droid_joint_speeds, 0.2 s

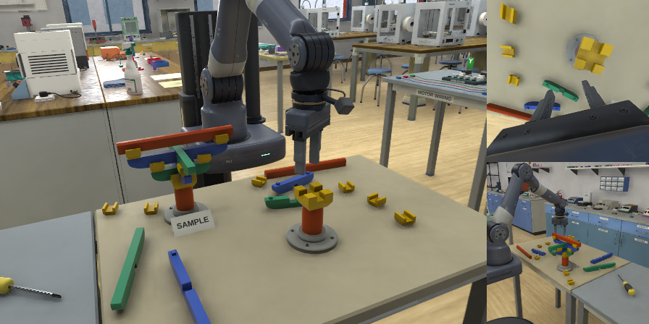R joints -2 35 84 0 61 -30, 524 20 137, -1 0 -100, 54 -84 0, 56. Torso joints 482. Base. Camera 1136 -363 435, -86 34 -38, 38 92 -4

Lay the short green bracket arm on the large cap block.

[-0.07, -0.07, 0.28, -0.01, -0.20, -0.57, 0.55, 0.000, 0.000, 0.000, 0.00]
